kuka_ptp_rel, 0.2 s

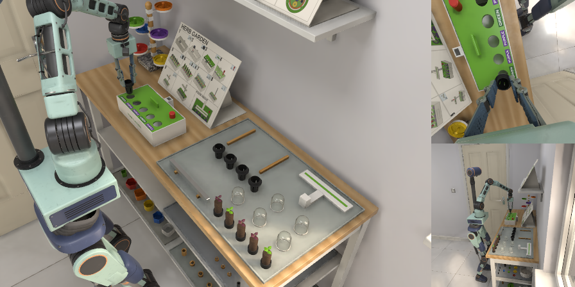R joints -70 37 -32 92 22 58 122, 389 392 158, 0 0 -100, -100 1 0, 35. Torso joints 410. Base. Camera -151 -935 1058, 44 60 -67, 80 -60 0

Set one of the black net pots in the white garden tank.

PTP_REL {A1 0.40, A2 0.85, A3 0.51, A4 0.77, A5 0.56, A6 -1.59, A7 -0.55}
GRIP(32.0)
